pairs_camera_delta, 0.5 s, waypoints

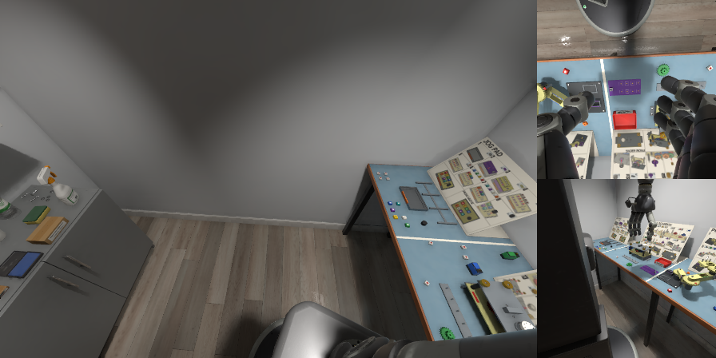R 584 466 423, 0 67 75, 17 -73 66, 92, tips 0 -59 176, 30 56 178, 0 56 178, -30 56 178. Base. Head 25 48. Camera 884, 0 -67 -74

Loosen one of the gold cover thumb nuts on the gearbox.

position x=+0 y=+0 z=+0 grip=+1 thumb thumb_x=+0 thumb_y=+0 thumb_z=+0 index index_x=+0 index_y=+0 index_z=+0 middle middle_x=+0 middle_y=+0 middle_z=+0 ring ring_x=+0 ring_y=+0 ring_z=+0 | base forward=+122 left=+4 turn_left=+4.5 | head pan=-0.2 tilt=+0.0
